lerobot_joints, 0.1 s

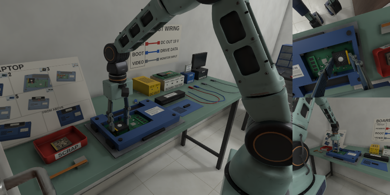R joints 2 25 -4 103 3 52 13, 510 -43 45, 1 0 -100, 34 94 1, 55. Torso joints 231. Base. Camera 122 442 440, 44 -80 -42, -87 -49 3
{"j1.pos": 1.8, "j2.pos": 24.9, "j3.pos": -4.3, "j4.pos": 102.8, "j5.pos": 2.6, "j6.pos": 52.0, "j7.pos": 12.6, "grip.pos": 40, "t1.pos": 230.8, "forward.pos": 0.0, "left.pos": 0.0, "turn_left.pos": 0.0}

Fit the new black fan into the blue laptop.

{"j1.pos": 1.9, "j2.pos": 25.6, "j3.pos": -4.2, "j4.pos": 103.3, "j5.pos": 2.7, "j6.pos": 50.9, "j7.pos": 12.6, "grip.pos": 33, "t1.pos": 230.9, "forward.pos": 0.0, "left.pos": 0.1, "turn_left.pos": 0.0}
